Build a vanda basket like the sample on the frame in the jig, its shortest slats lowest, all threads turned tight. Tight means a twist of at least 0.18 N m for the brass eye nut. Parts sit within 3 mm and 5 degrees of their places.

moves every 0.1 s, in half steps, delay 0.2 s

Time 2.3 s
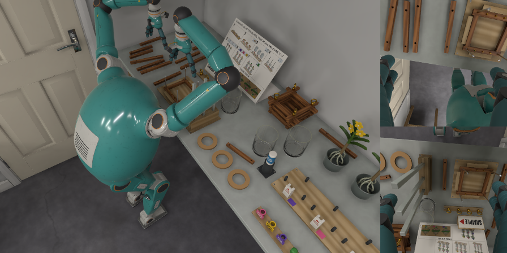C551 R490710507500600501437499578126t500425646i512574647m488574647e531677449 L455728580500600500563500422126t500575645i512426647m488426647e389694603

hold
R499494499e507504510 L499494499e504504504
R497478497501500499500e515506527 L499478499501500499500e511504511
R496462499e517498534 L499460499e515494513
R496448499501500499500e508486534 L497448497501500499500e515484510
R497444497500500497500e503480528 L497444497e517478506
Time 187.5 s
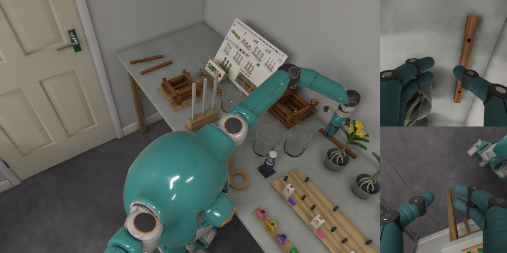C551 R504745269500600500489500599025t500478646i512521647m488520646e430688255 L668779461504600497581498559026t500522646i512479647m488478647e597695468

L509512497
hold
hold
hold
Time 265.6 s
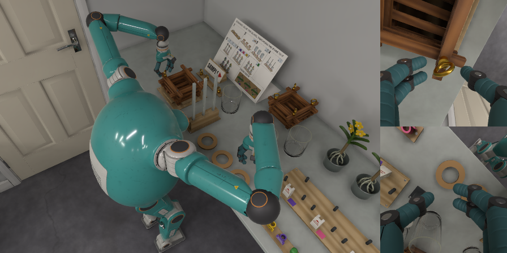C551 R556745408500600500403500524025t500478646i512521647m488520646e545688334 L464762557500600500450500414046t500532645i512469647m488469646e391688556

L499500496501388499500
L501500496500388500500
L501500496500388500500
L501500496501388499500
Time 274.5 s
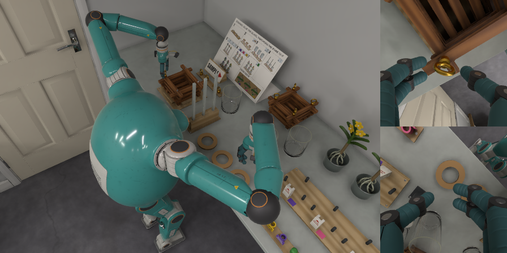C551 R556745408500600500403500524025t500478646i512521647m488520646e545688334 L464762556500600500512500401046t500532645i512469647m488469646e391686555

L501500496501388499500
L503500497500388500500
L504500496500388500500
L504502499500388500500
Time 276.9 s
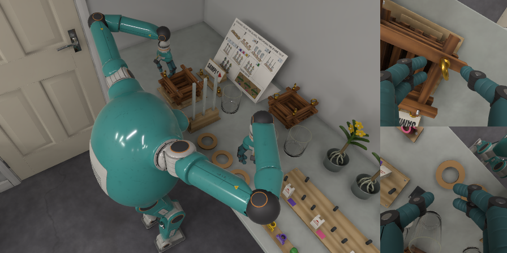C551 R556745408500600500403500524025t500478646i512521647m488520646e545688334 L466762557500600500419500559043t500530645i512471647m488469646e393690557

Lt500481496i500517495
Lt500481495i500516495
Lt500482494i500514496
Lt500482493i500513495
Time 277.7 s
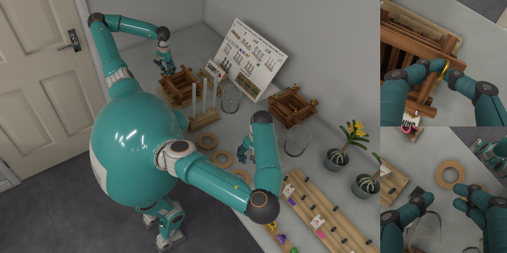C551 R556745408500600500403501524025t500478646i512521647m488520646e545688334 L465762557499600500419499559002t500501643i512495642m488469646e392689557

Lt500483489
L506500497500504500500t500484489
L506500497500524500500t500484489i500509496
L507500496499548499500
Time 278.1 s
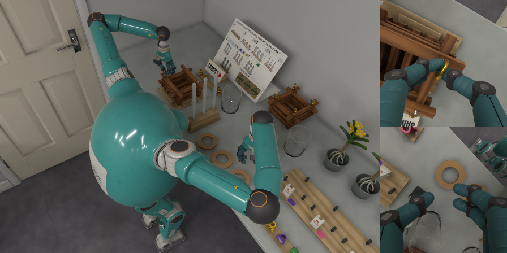C551 R556745408500600500403500524025t500478646i512521647m488520646e545688334 L465762557499600500420499559001t500500642i512493643m488469646e393690557

L507500493499578499500
L506500492499600499500
L504502490499612499500
L501502490500614500500
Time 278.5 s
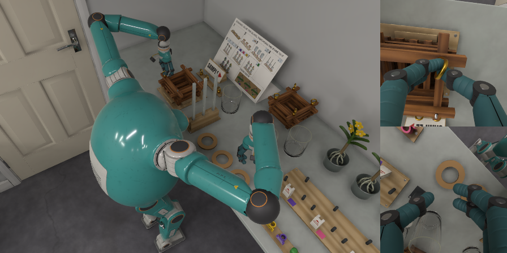C551 R556745408500600500403500524025t500478646i512521647m488520646e545688334 L466762557500600501461499592001t500500642i512493643m488469646e393690557

L500502489499614501500
L499500490499612501500
L497500491499614501500
L494500491499614501500
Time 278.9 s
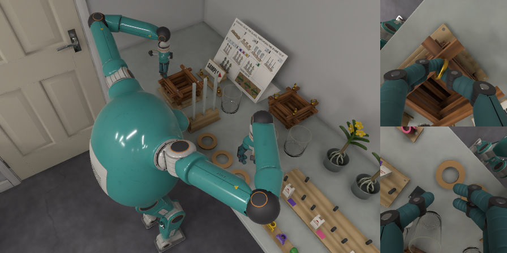C551 R557745408500600500403500524025t500478646i512521647m488520646e545688334 L466762556500600501542500591001t500499642i512493643m488469646e393690557

L492500494499614501500
L492500497500614500500
L492500500500614500500
L490500501500614503500
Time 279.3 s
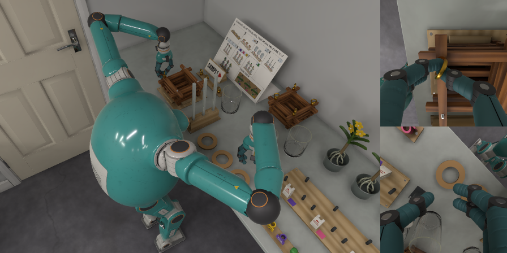C551 R557745408500600500403500524025t500478646i512521647m488520646e545688334 L466762555500600500596500529001t500499642i512493643m488469646e392688556

L490500504500614503500
L490502504500614500500
L491502506500612500500
L493502507501612501500
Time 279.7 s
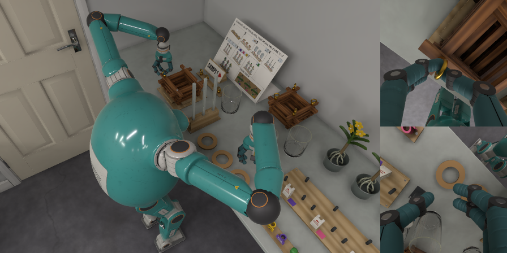C551 R557745408500600500403500524025t500478646i512521647m488520646e545688334 L465762555501600500585500448001t500499642i512493643m488469646e392686555

L494502508500614503500
L497502508500614503500
L499502510500614500500
L503502511500612500500
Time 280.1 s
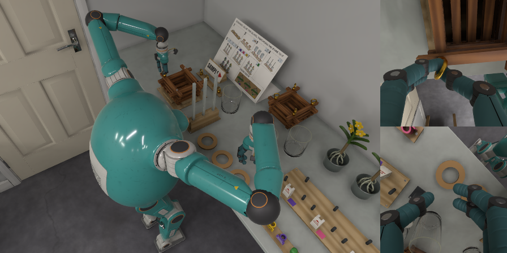C551 R556745408500600500403500524025t500478646i512521647m488520646e545688334 L463762555500600500518500402001t500499642i512493643m488469646e391686555

L504502513500614500500
L506502511500614500500
L507500510500614500500
L508502509501610499500
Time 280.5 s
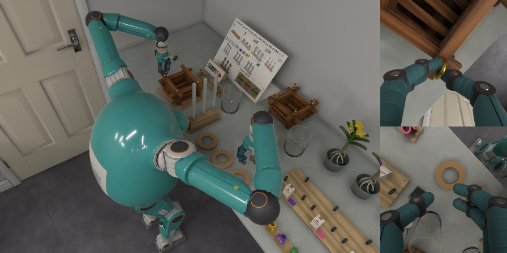C551 R556745408500600500403500524025t500478646i512521647m488520646e545688334 L464762556499600500439499420001t500499642i512493643m488469646e391686555

L508502506501590499500
L508502503500566500500
L508500503500536500500
hold
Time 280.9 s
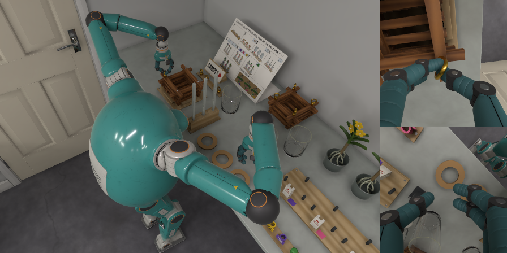C551 R556745408500600500403501524025t500478646i512521647m488520646e545688334 L464762557499600500403499475001t500499642i512493643m488469646e392687556

hold
Lt500499499i500491504
L507502501t500514501i500485503
Lt500512500i500486503
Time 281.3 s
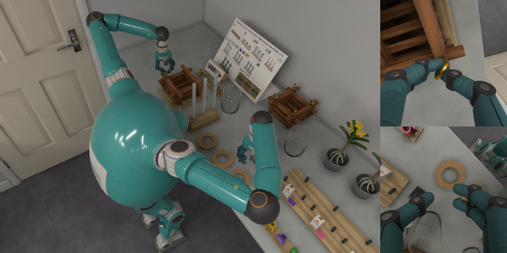C551 R556745408500600500403500524025t500478646i512521647m488520646e545688334 L464762557499600500402499480002t500500642i512492643m488469646e392688556

Lt500511498i500487501
Lt500516502i500487501
Lt500520503
Lt500517503i500494500
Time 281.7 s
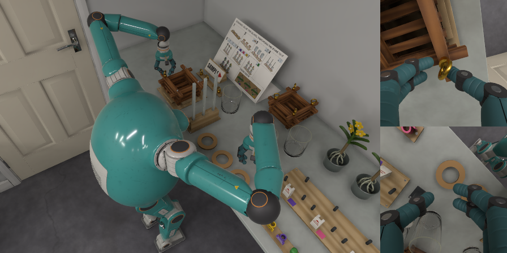C551 R557745408500600500403500524025t500478646i512521647m488520646e545688334 L465762557500600500402500480026t500515642i512475647m488469646e392688556

Lt500510502
hold
hold
L500500500500478500500
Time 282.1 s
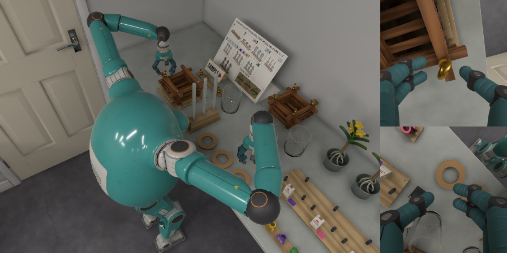C551 R557745408500600500403500524025t500478646i512521647m488520646e545688334 L465762557500600500402500480045t500532645i512469647m488469646e392688556

L497500500500450500500
L497500500500422500500
L496500499500400500500
L496500499501390499500
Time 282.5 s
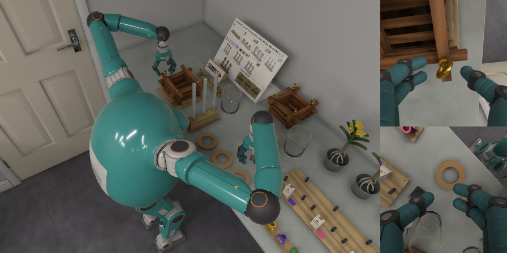C551 R556745408500600500403500524025t500478646i512521647m488520646e545688334 L465762557500600500415500448046t500532646i512469647m488469646e392688556

L496500496501388499500
L497500494500388500500
L499500496500388500500
L500500497500390500500
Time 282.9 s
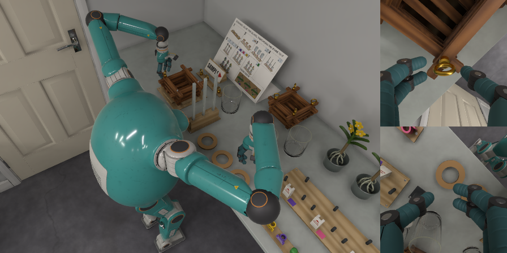C551 R556745408500600500403500524025t500478646i512521647m488520646e545688334 L464762557500600500481500402046t500532646i512469647m488469646e392686555

L501500496501388499500
L500500494501388499500
L501500496500388500500
L503500497500388500500
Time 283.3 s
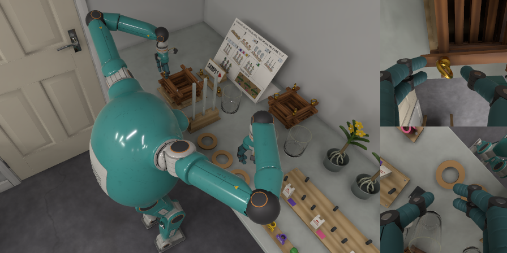C551 R556745408500600500403500524025t500478646i512521647m488520646e545688334 L464762556500600501560501420046t500532646i512469647m488469646e392686555

L503500497500388500500
L503500497501388499500
L504500499501388499500
L506500500500388500500
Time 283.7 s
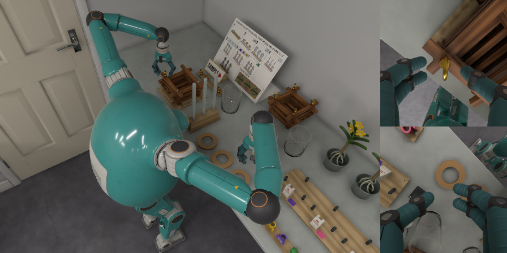C551 R556745408500600500403500524025t500478646i512521647m488520646e545688334 L464762555500600500600500491046t500532646i512469647m488469646e392687556

L504500501500388500500
L504502501500388500500
L504500501500388500500
L503500503500388500500
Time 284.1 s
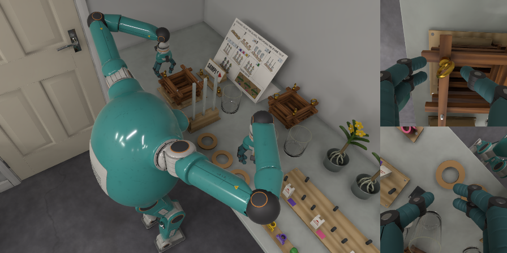C551 R556745408500600500403500524025t500478646i512521647m488520646e545688334 L465762555500600500573500568046t500532646i512469647m488469646e392689557

L503500503501388499500
L501500504501388499500
L501500504500388500500
L500500506500388500500
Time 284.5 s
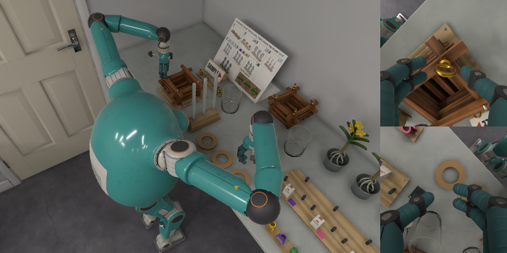C551 R556745408500600500403500524025t500478646i512521647m488520646e545688334 L466762556500600501498499600046t500532646i512469647m488469646e393690557

L500500506500392500500
L499500504500412500500
L499500501500436500500
L500500500500466500500
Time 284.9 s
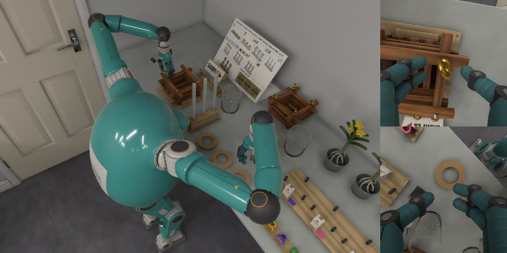C551 R556745408500600500403500524025t500478646i512521647m488520646e545688334 L466762557500600500429500571046t500532646i512469647m488469646e393690557

L500500500500488500500
hold
hold
Lt500491500i500510500
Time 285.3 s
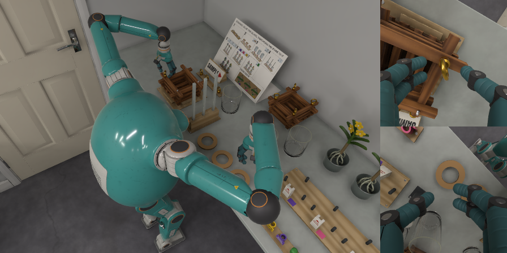C551 R556745408500600500403500524025t500478646i512521647m488520646e545688334 L466762557500600500419500559046t500532646i512469647m488469646e393690557

Lt500483499i500514499
Lt500481498i500516497
Lt500481496i500516495
Lt500481495i500515495
Lt500481494i500514496
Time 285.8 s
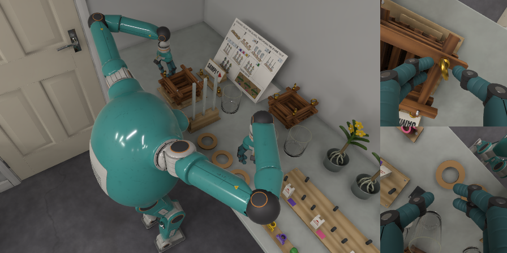C551 R556745408500600500403500524025t500478646i512521647m488520646e545688334 L466762557500600500419500559022t500515645i512483645m488469646e393690557

Lt500482493i500513496
Lt500482492i500513496
Lt500482490i500512495
Lt500481490i500509496
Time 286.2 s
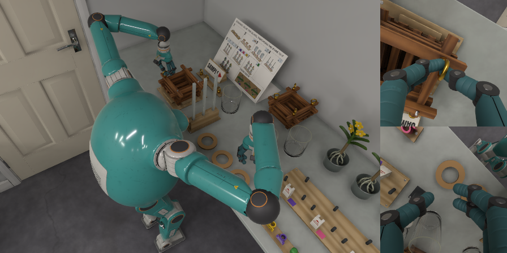C551 R556745408500600500403500524025t500478646i512521647m488520646e545688334 L465763557499600500419499559003t500502642i512494642m488469646e392690557

Lt500481488i500509496
Lt500482487i500512494
L506500497499504499500t500483486i500511495
L506500497500522500500i500516492
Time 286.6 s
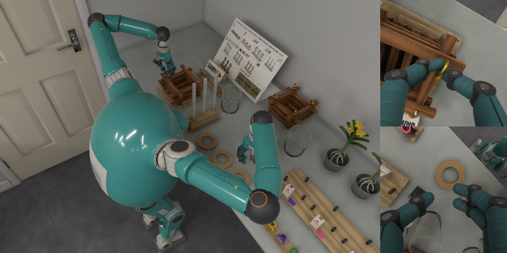C551 R556745408500600500403501524025t500478646i512521647m488520646e545688334 L465762557499600500419499559002t500500643i512493643m488469646e392690557

L507500496500544500500
L506500494499572499500
L504500493499594499500i500514493
L504500493500604500500
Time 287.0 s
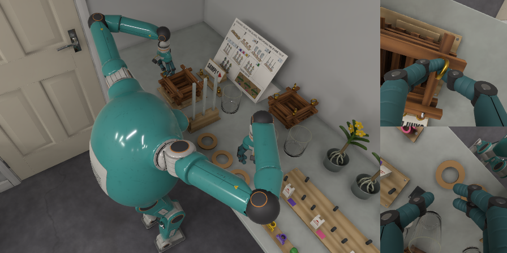C551 R556745408500600500403500524025t500478646i512521647m488520646e545688334 L466762557499600500435499576002t500501641i512494642m488469646e393690558

L503500492500606500500
L500500492499604499500
L499500493500604500500
L497500491499606501500
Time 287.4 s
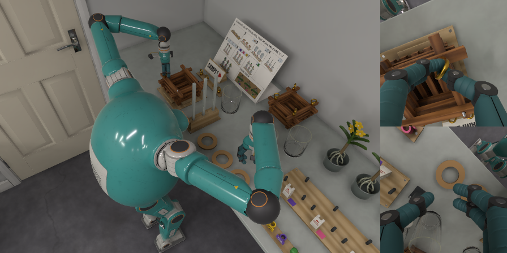C551 R556745408500600500403500524025t500478646i512521647m488520646e545688334 L466763556500600500514500599001t500500641i512494642m488469646e393690557

L496500493499606501500
L494500494500604500500
L493500496500604500500
L493500499499606501500
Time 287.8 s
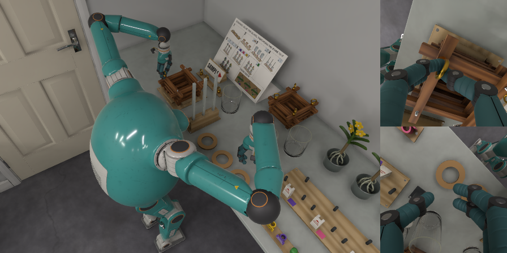C551 R557745408500600500403500524025t500478646i512521647m488520646e545688334 L466763555500600500573500568001t500500641i512494642m488469646e392689557

L492500500500602503500
L491500503501584501500
L491500503500560500500
L493500501500532500500
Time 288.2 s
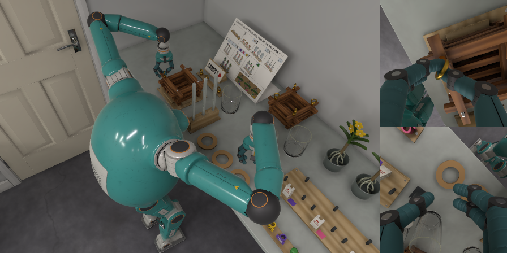C551 R557745408500600500403500524025t500478646i512521647m488520646e545688334 L465763555500600500600500501001t500500641i512494642m488469646e392687556

L496500501501512501500
hold
hold
Lt500506503i500491504
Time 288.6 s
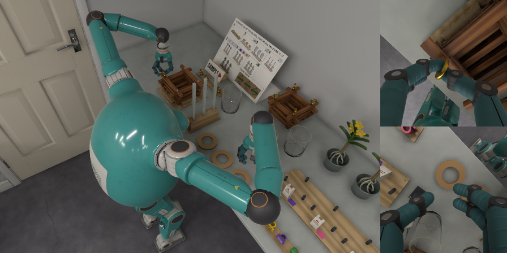C551 R557745408500600500403500524025t500478646i512521647m488520646e545688334 L465763555500600500598500480001t500500641i512494642m488469646e392687556

Lt500517503i500485504
hold
Lt500515501i500487501
Lt500518501i500487500
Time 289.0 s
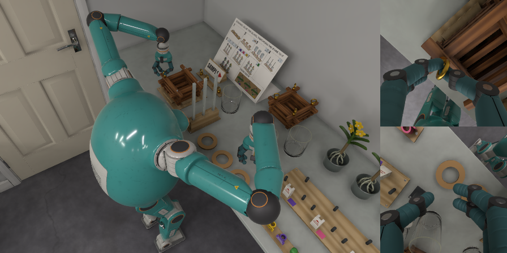C551 R556745408500600500403500524025t500478646i512521647m488520646e545688334 L464763555500600501598500480015t500510644i512485645m488469646e392687556

Lt500517501i500489500
Lt500511501
Li500496501
hold
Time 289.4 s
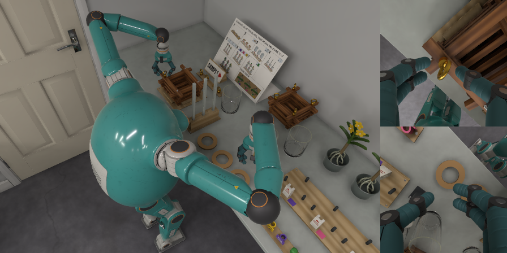C551 R557745408500600500403500524025t500478646i512521647m488520646e545688334 L464763555500600501598500480043t500530645i512471646m488469646e392687556

hold
L499500501500476500500
L499500504500450500500
L497498506500422500500
L496498504500400500500
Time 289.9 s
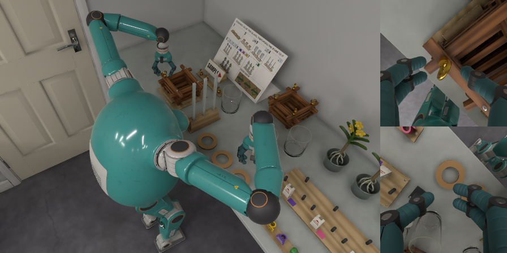C551 R556745408500600500403500524025t500478646i512521647m488520646e545688334 L464763555500600501600500492046t500532645i512468647m488469646e392686555

L496498501500390500500
L497498500501388499500
L499498501501388499500
L499498501500392500500
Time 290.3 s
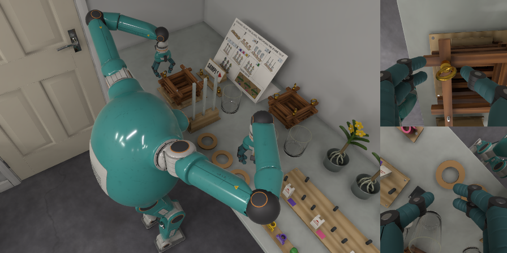C551 R556745408500600500403500524025t500478646i512521647m488520646e545688334 L464762556499600500579500561046t500532645i512468647m488469646e392684554

L500500500500410500500
L500500497500436500500
L500500497500466500500
L500500500500488500500
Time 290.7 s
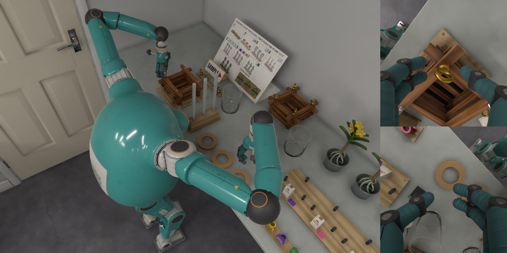C551 R556745408500600500403500524025t500478646i512521647m488520646e545688334 L463762556499600500519500598046t500532645i512468647m488469646e392683554

L500500500
hold
Lt500491500m500510500
Lt500486501m500509502
Lt500486501m500509502
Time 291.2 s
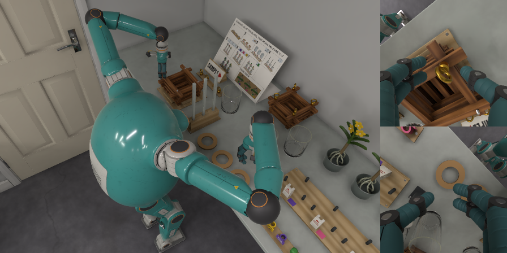C551 R556745408500600500403500524025t500478646i512521647m488520646e545688334 L463762556499600500509500600046t500532645i512468647m488469646e392683554

Lt500485499m500511500
Lt500487498m500513498
Lm500514498
hold
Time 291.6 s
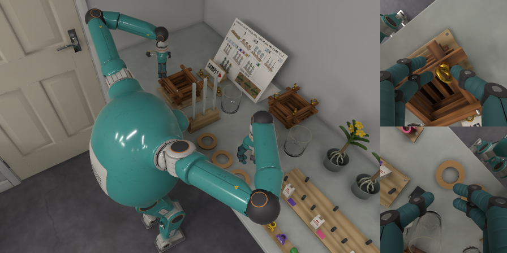C551 R556745408500600500403500524025t500478646i512521647m488520646e545688334 L463762556499600500509500600022t500514646i512468647m488482648e392683554

Lt500497500
Lt500496500m500502499
Lt500496500
hold
